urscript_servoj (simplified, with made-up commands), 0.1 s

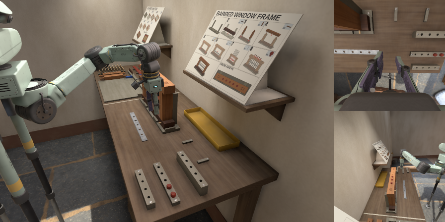R joints -40 111 75 101 -111 -98 -66, 690 -123 210, 6 0 -100, 0 -100 0, 32. Torso joints 607. Base. Camera 444 -871 622, 33 81 -48, 93 -38 0
servoj([-0.6983, 1.9377, 1.3111, 1.7697, -1.9304, -1.7056, -1.1509])
rq_move(187)
set_torso([0.607])
set_base([0.000, 0.000, 0.0000])

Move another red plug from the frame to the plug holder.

servoj([-0.7965, 1.9516, 1.2554, 1.7391, -1.9447, -1.7570, -1.0449])
